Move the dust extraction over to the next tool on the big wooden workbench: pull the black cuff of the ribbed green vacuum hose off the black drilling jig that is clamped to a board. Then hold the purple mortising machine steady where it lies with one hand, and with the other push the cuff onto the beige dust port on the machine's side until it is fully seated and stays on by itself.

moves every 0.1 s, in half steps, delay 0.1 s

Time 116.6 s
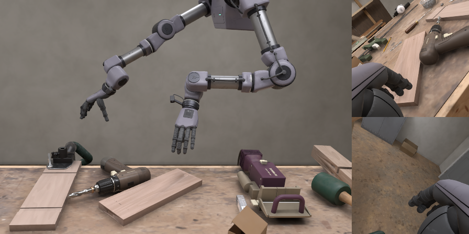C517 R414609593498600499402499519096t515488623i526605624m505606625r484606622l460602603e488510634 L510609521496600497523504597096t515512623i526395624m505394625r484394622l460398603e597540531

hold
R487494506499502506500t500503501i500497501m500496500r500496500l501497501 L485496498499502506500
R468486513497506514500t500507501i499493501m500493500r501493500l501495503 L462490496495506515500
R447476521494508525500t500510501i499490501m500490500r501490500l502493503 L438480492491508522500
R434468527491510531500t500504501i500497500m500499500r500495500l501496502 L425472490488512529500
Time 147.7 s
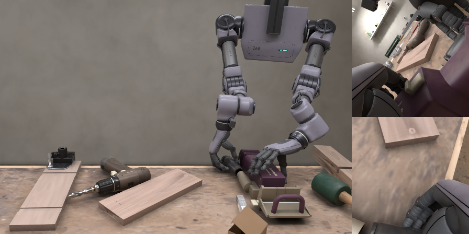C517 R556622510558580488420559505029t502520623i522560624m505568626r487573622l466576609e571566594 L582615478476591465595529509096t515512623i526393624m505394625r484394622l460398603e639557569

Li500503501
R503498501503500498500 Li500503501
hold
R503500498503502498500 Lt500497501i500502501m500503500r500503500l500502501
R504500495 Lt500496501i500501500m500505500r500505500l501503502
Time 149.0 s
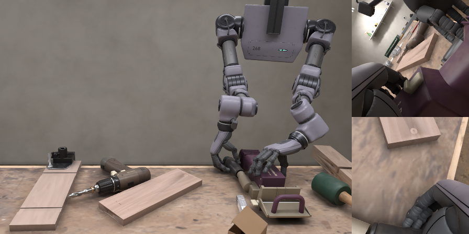C517 R557623508557581488419558508029t502520623i522560624m505568626r487573622l466576609e572564592 L582615478477591465595528509085t515498624i526394624m505402625r484398622l463408608e639557569

Lt500493500m500501500l501505501
Lt500497500m500501500l502508501
Lt501478499i499517504m500507500r500504501l499496499
Lt503455490i498531504m500514500r501508501
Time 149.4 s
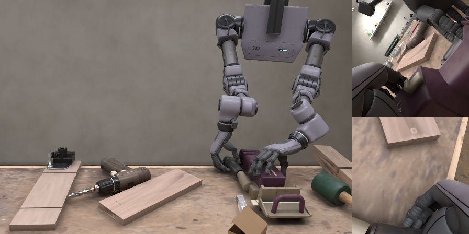C517 R557623508557581488419558508029t502520623i522560624m505568626r487573622l466576609e572564592 L582615478477591465595528510082t515495624i526393624m505401625r484398621l464415609e639557569

Lt506437477i497542503m500520499r501511502
R502498499 Lt506438476i497537502
R501498494501500497500 Lt507437474i497537500m500520498l500501501
R502498492 Li497535500r500508501
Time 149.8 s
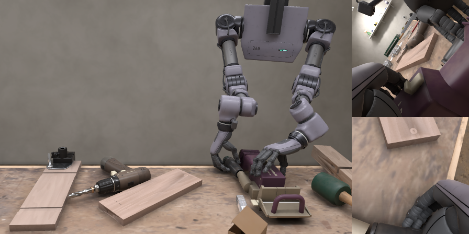C517 R557622508557581488419558508029t502520623i522560624m505568626r487573622l466576609e572564592 L582615478477591465596528510076t514493624i525401625m505404625r485401622l462407608e639556569

R501498494502500496500 Li497534500r500508501
R502498496
R503500498 Lt508436474i498531501r500508501
R506500499
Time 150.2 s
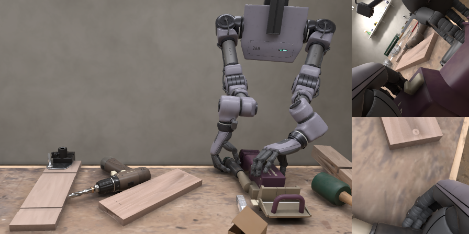C517 R557622507558581488420559508029t502520623i522560624m505568626r487573622l466576609e571563591 L582615478478591465596527510074t514493624i525403625m505405625r485401622l463409608e639556569

hold
R505498497501502497500
R506498494501508497500
R507498493503508498500
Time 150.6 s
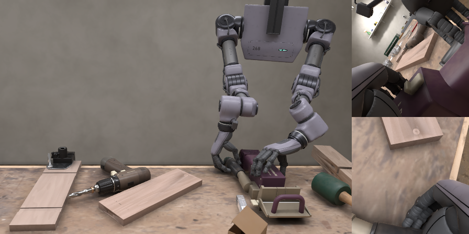C517 R558622507558581487420559509029t502520623i522560624m505568626r487573622l466576609e571563591 L582615478478591465596527510074t514493624i525403625m505405625r485401622l463409608e639556569

hold
hold
R504498495501502497500
hold
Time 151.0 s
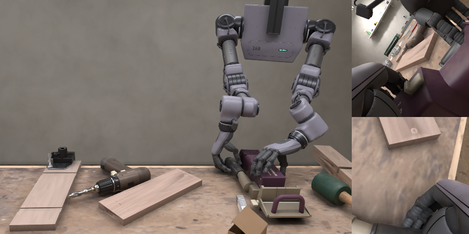C517 R558622507557581486420558511029t502520623i522560624m505568626r487574622l466577609e572562590 L582615478478591465596527510074t514493624i525403625m505405625r485401622l463409608e639556569

Lt509436474i498531501r499508501
Li498531501r499508501
Li498531500r499508501
Li498531500r499508501
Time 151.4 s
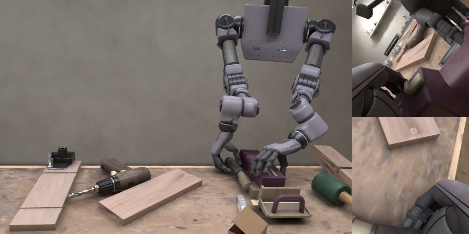C517 R558622507557581486420558512029t501520623i522560624m505568626r487574622l466577609e572562590 L582615478478591465596527510074t514493624i525403625m505405625r485401622l463409608e639556569

Li498531501r499508501
Li498530501r499508501
Li498530501r499508501
Lt509436474i498531501r499508501
Li498531501r499508501
Li498531501r499508501
Li498530501m499520498r499508501
Li498530501m499520498r499508501
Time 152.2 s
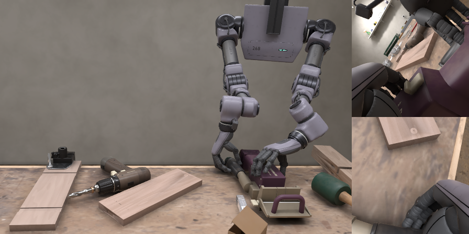C517 R558622507557581486420558512029t501520623i522560624m505568626r487574622l466577609e572562590 L582615478478591465596527510074t515493624i525403625m505404625r485401622l463409608e639556569

Li498531501m499520498r499508501
R505498497501504497500 Lt509436474i498531501m499520498r499508501
R506498501502510496500 Li498530501m499520498r499508501
R507498500502512496500 Li498530501r498508501
R508498495503512498500 L501502502499502503500i498530501m499520498r498508501
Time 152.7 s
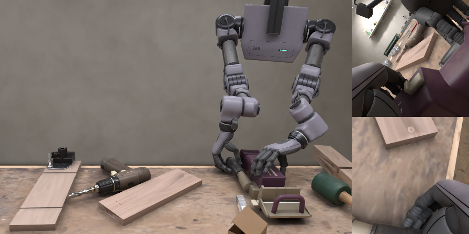C517 R558622507557581484420559515029t501520623i522560624m505568626r487574622l466577609e572563591 L582615478478591465596527510074t515493624i525403625m505404625r485401622l463409608e639556569

R509496492503512498500 Lt509436474i498530501m499520498r498508501
R508496490503512498500 Li499530501m499520498r498508501
R507498489503508498500 Li499530501m499520498r498508501
R506496487502506496500 L500504504i499530501m499520498r498508501
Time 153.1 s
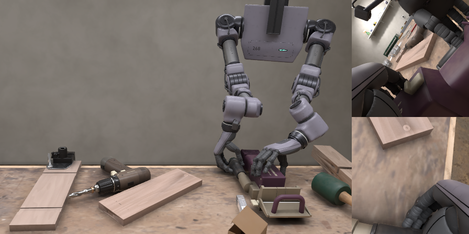C517 R560622505555581480421558522029t502520623i522560624m505568626r487574622l466577609e573562589 L582615478478591465596527510074t515493624i525403625m505405625r485401622l463409608e639556569

R504496488 Li499530501m499520498r498508501
R504496488l500496500 L500504507i499530501m499520498r498508501
R504496488 Li499530501m499520498r498508501
Li499530501m499520498r498508501
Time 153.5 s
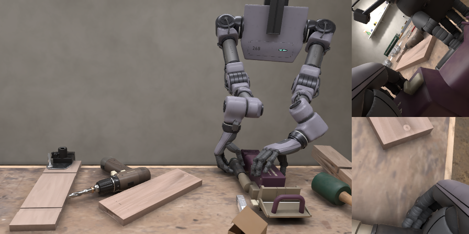C517 R560622504555581480422558524029t501520623i522560624m505568626r487574622l466578609e573560588 L582615478478591465596527510074t514493624i525403625m505405625r485401622l463409608e639557569

Li499530501m499520498r498508501
Li499530501m499520498r498508501
Lt510436474i499530501m499520498r498508501
Li499530501m499520498r498508501
Li499530501m499520498r498508501
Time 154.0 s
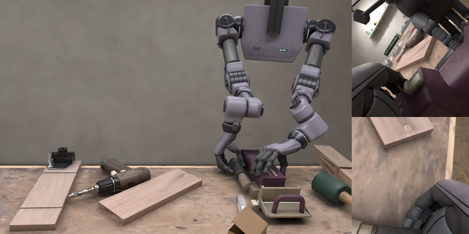C517 R560622504555581480422558524029t501520623i522560624m505568626r487574622l466578609e572559587 L582615478478591465596527510074t514493624i525403625m505405625r485401622l463409608e639557569

Li499529501m499520498r498508501
Li499529501m499520498r498508501
Li499530501m499520498r498508501
Li499530501m499520498r497508501
Li499530501m499520498r497508501
R503498493497502499500t521561468 Li499529501m499520498r497507501
R503500498t519553478i499482492m500486495r501493498 L500502504i499529501m499520498r497507501
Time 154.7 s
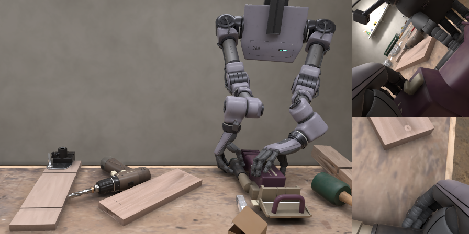C517 R560622504555581480422558524029t501520623i522560624m505568626r487574622l466578609e572559587 L582615478478591465596527510074t515493624i525403625m505405625r485401622l463409608e639557569

R501500502501500497500t515524496i500500499m500498498r500498499l500498500 Lt510436474i499529501m499520498r497507501
R501498502t514501501i501514501m500507499r500501499 Li499529501m499520498r497508501
R498498501t512499501i501515502m500507500r500501500 L500502504i499529501m499520498r497508501
R495498503t513499500i501515501m500507500 L502502503499500503500i499529501m499520498r497507501
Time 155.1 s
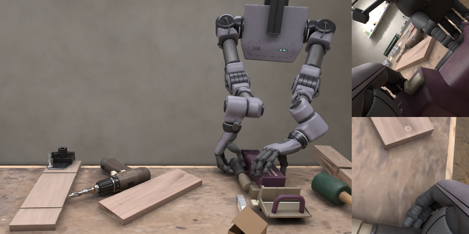C517 R560622504554581480422558523033t505519624i522564624m505571625r487576622l465578609e573560588 L582615478478591465596527510074t515493624i525403625m505405625r485401622l463409608e639556569

R493496504502500499500t509501499i501506500m500503500 Li499529501m499520498r497507501
R496496509499490498500t507502500i500501500 Li499529501m499520498r497508501
R501500513494480499500i500498500m500499500 Li499529501m499520498r497508501
R503504517492474498500t501503500 L500502504i499529501m499520498r497508501
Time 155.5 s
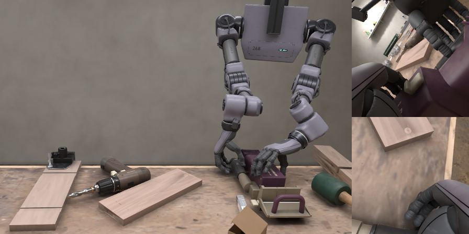C517 R559621504556581481422559520045t519517624i523577625m505576625r487576622l466576609e572561589 L582615478478591465596527510074t515493624i525403625m505404625r485401622l463409608e639557569

R505502516491474496500t498503500 Li500529501m499520498r497507501
R503502517491474496500t497503500 Li500529501m499520498r497507501
R505504516492476498500t497502500 Li500529501m499520498r497507501
R508508509494484499500t497502500 Li500529501m499520498r497507501
